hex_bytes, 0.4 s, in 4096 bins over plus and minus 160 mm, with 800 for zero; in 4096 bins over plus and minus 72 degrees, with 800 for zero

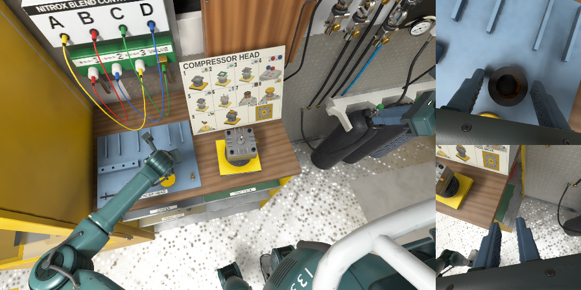R 419 501 315, -39 82 42, 73 0 68, 20. L -187 770 307, -15 89 43, 94 0 34, 62. Base. Camera 807, 0 91 42, 100 0 0

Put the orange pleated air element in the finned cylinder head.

800800800800800800D057FC8048017F67F77FB7A3800800800
